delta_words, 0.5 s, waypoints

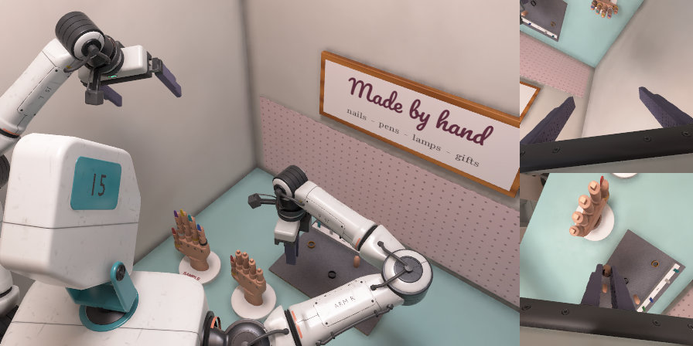R 26 954 717, 1 100 1, 30 -1 95, 16. L -280 551 862, 15 82 55, -99 15 4, 128. Base. Camera 1930, -4 68 73, 100 6 0

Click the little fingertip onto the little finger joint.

R left 63 up 49 near 32 cw 24 close 16 L away 1 B500500500
